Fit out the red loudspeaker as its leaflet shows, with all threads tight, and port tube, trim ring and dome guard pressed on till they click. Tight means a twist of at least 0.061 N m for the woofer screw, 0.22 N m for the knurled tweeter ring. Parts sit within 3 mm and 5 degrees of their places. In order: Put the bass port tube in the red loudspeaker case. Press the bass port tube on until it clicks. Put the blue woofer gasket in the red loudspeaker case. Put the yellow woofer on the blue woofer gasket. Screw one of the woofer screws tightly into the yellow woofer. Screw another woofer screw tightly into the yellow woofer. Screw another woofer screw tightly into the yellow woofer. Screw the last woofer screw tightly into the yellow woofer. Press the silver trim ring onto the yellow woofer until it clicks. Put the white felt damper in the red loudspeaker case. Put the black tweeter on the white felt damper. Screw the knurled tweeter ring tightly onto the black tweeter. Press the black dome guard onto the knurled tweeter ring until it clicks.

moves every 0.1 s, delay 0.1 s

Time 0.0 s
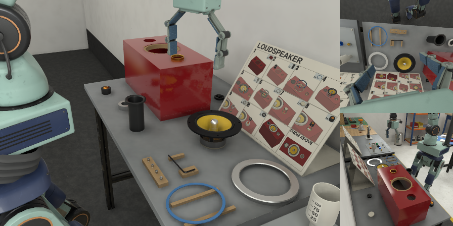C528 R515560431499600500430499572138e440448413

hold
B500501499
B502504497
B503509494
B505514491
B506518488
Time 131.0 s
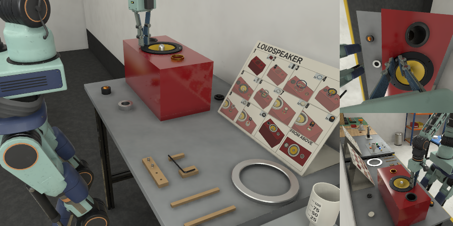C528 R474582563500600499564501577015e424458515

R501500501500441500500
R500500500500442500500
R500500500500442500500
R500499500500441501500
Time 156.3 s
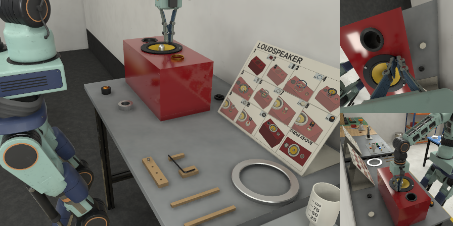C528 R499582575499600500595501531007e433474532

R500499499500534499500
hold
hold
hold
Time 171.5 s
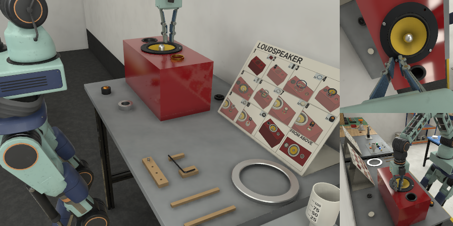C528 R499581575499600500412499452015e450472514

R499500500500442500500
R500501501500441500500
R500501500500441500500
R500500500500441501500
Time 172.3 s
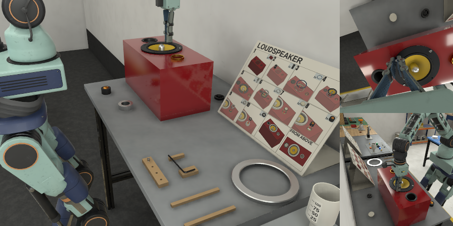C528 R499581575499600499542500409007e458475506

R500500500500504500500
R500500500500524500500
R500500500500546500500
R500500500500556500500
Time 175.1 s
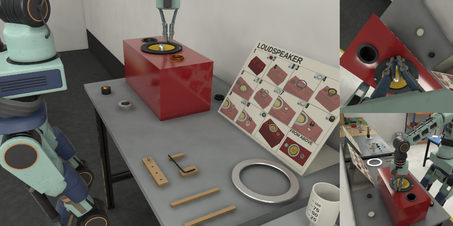C528 R499582575499600500600501491006e430475535

hold
R500501499500500500514
R500501499500500500509
hold
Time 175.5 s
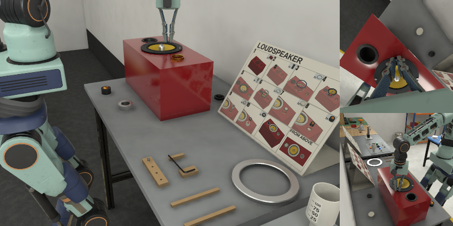C528 R499582574499600499599501490013e430476535

hold
R500500500500495500500
R500500500500475500500
R500499500500454500500
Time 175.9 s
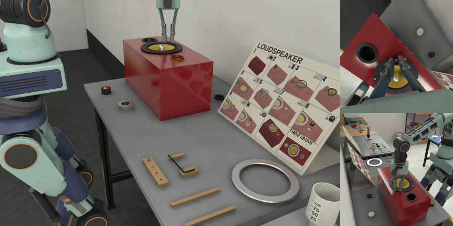C528 R499582575499600500600501497015e430476535

R500499500500443501500
R501499500500442500500
R500500501500442500500
R499500500500442500500
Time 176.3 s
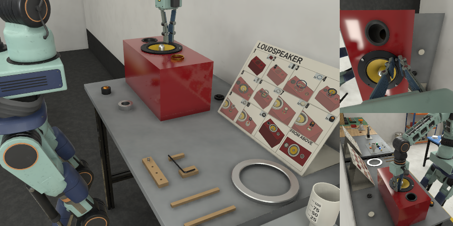C528 R499582574499600499570501572015e434473530

R500500500500442501500e509498491
R501500500500442501500
R500500501500442500500
R500500500500442500500
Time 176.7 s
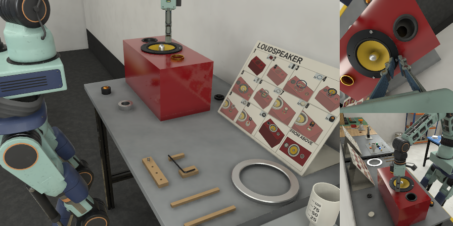C528 R499582575499600499490500599015e438472526

R500500500500442501500
R500500500500442501500
R500500500500442500500
R500500500500442500500
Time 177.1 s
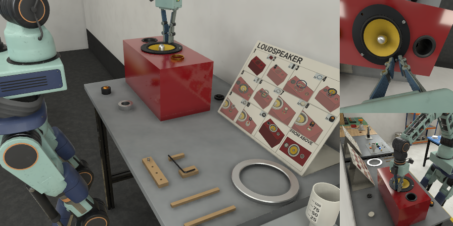C528 R499581575499600499417499555015e443471521

R500500500500443500500
R500500500500442501500
R500500500500442501500
R500500500500441500500
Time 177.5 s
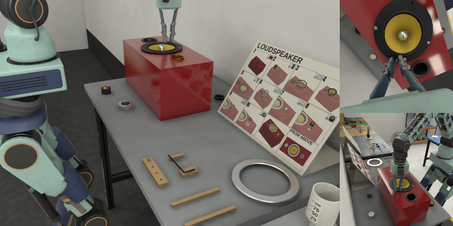C528 R499581575499600499404499473015e448471516

R500500500500441500500
R500500500500442500500
R500501500500443500500
R500500500500441501500
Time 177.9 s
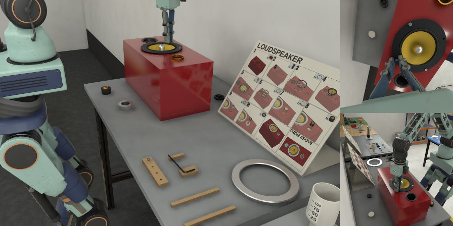C528 R499581575500600500459499409015e453473511

R500500500500442501500
R500501500500446500484
R499501500500465500500
hold
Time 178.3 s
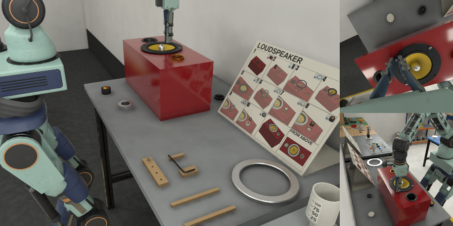C528 R499581575500600499538500408009e458475507

hold
R500501500500504500500
R500501500500523500500
R500501500500544500500
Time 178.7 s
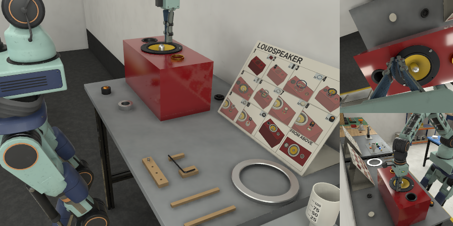C528 R499581575499600499536500407006e459475506

R500501500500553500500
R500501500500555500500
R500501500500555500500e486495513
R500501500499556499500
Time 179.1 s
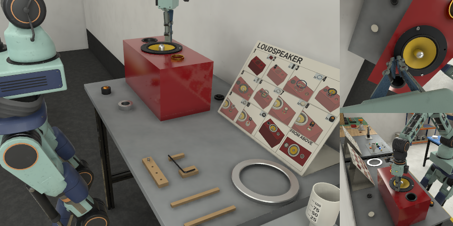C528 R499581575499600500459500409006e455473510

R500501500499555499500
R500501500500555500500
R500501500500555500500
R500501500499555500500
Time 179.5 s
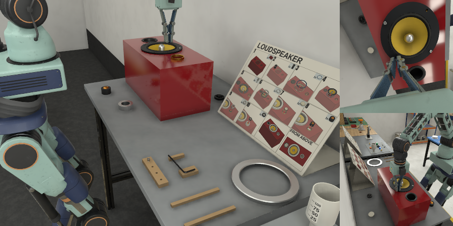C528 R499581575499600500405499468006e449472515

R500501500499556500500
R500501499500555500500
R500501499500555499500
R500501499500555499500
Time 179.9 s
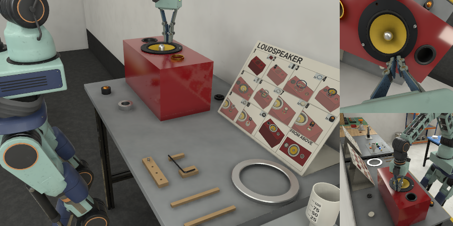C528 R499582575499600500412499548006e445471519

R500501500499556500500
R500501500499555500500
R500501499500554500500
R500501499500554499500
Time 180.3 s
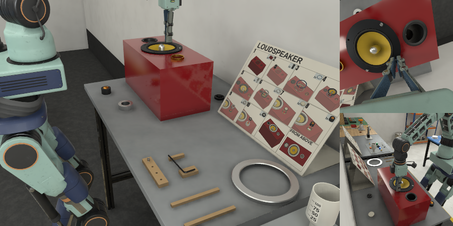C528 R499582575499600499477500597006e440472524

R500501499500556500500
R500501499499555500500
R500501499499554500500
R500501499499555499500
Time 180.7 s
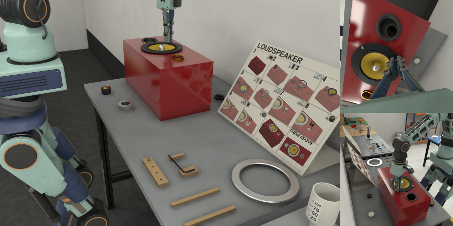C528 R499582575499600500556501583006e436473528

R500501499500555499500
R500501499500554500500
R500501499499554500500
R500501499499555500500e487509515
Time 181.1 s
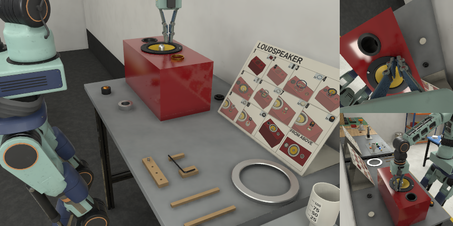C528 R499582575498600500599501515006e432474533

R500501499499556499500
R500501499499551499500
R500501500500533500500
R500501500500512500500
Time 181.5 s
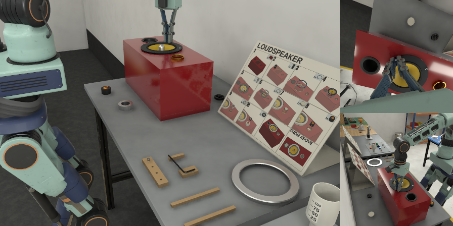C528 R499582574499600500582501442007e427478538

hold
hold
R501501500500500500514
R501501500500500500510
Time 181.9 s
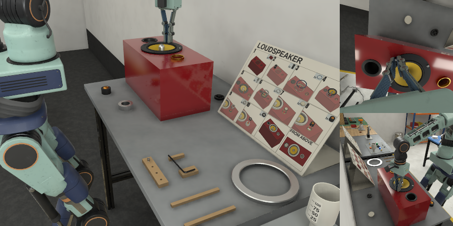C528 R499582575499600500579501439007e427478539

hold
hold
R499496500500499500500
R499487499500497500500
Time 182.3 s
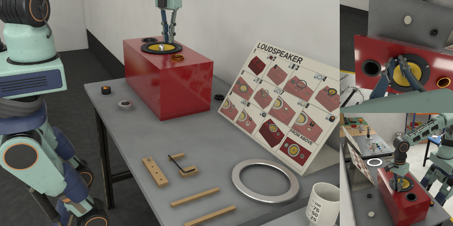C528 R499582574499600500579501439017e427478539

R499478490500492500500
R498475474500485500500
R497479459500479500500
R496485452499477500500
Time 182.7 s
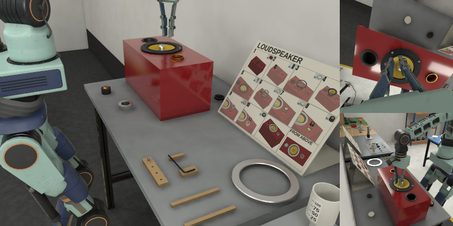C528 R498573567499600500588501452017e425472534

R496491450499477500500
R496494449499477500500
R496497448499477500500
R495499447499477501500
